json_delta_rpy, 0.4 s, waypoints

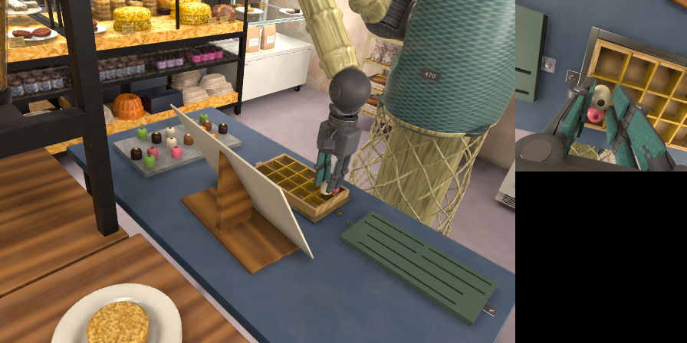R 702 -36 73, 0 0 -100, -13 -99 0, 25. Camera 1456 272 586, -69 -48 -54, -61 78 10

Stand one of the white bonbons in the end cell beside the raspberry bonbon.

{"arm": {"position": {"x": 0.7, "y": -0.9, "z": -2.7}, "rotation": {"roll": 0.7, "pitch": -0.6, "yaw": 0.0}, "grip": 0.19}}
